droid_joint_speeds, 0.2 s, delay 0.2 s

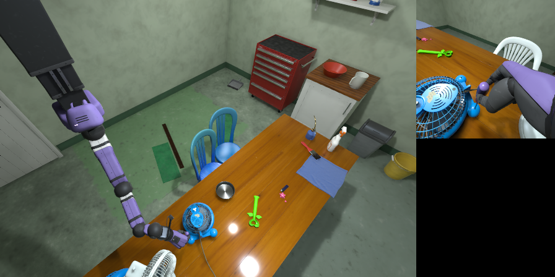R joints 11 37 54 -55 -47 44, 637 87 967, -12 45 -88, 98 18 -4, 1, tips 18 31 121, 16 63 122, 7 32 70, -8 28 65, -17 31 56. Torso joints 409. Base. Camera 967 -40 2238, -48 44 -76, 68 73 0

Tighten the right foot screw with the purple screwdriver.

[-0.34, -0.41, 0.67, 1.22, -0.37, 0.13, 1.00, 0.000, 0.000, 0.000, 0.000, 0.000, 0.000, 0.000, 0.000, 0.000, 0.000, 0.000, 0.000, 0.000, 0.000, 0.000, 0.000, 0.000, 0.000, 0.00]
